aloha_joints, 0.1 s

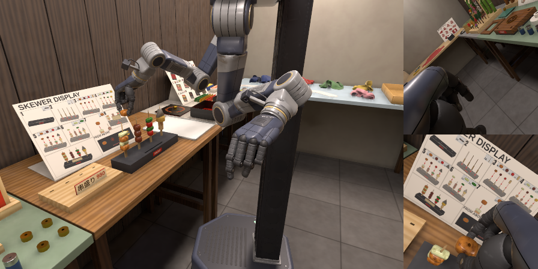R joints -30 42 -35 77 -12 -95 78, 476 141 220, 5 16 -98, 96 -30 0, 12, tips 16 28 125, 15 65 125, 6 45 63, -10 43 56, -22 41 51. L joints 80 -10 50 119 61 -88 -62, 39 500 212, 20 28 -94, -54 -77 -34, 25, tips 15 -19 124, 15 -75 126, 6 -44 74, -10 -41 66, -21 -39 59. Torso joints 689. Base. Camera 40 967 497, 16 -91 -39, -99 -17 -1
[1.401, -0.176, 0.876, 2.072, 1.071, -1.529, -1.080, 0.27, 0.015, -0.019, 0.124, 0.015, -0.075, 0.126, 0.006, -0.044, 0.074, -0.010, -0.041, 0.066, -0.021, -0.039, 0.059, -0.516, 0.728, -0.609, 1.345, -0.208, -1.664, 1.364, 0.13, 0.016, 0.028, 0.125, 0.015, 0.065, 0.125, 0.006, 0.045, 0.063, -0.010, 0.043, 0.056, -0.022, 0.041, 0.051, 0.689, 0.000, 0.000, 0.000]

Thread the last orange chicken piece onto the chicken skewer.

[1.401, -0.177, 0.876, 2.072, 1.072, -1.529, -1.080, 0.27, 0.015, -0.019, 0.124, 0.015, -0.075, 0.126, 0.006, -0.044, 0.074, -0.010, -0.041, 0.066, -0.021, -0.039, 0.059, -0.535, 0.754, -0.600, 1.300, -0.188, -1.652, 1.360, 0.00, 0.017, 0.039, 0.122, 0.017, 0.053, 0.122, 0.006, 0.045, 0.063, -0.010, 0.043, 0.055, -0.021, 0.041, 0.052, 0.689, 0.000, 0.000, 0.000]
